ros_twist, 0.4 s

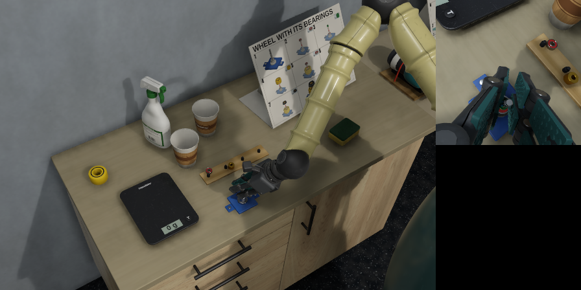R 654 5 63, 60 15 -79, 26 -97 1, 12. Base. Camera 188 761 1252, 39 -54 -75, -81 -58 0

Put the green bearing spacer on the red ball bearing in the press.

twist: {linear: {x: 0.000, y: 0.000, z: 0.001}, angular: {x: 0.00, y: 0.00, z: 0.00}}
gripper: {position: 0.028}
cmd_vel: {linear: {x: 0.000, y: 0.000}, angular: {z: 0.000}}
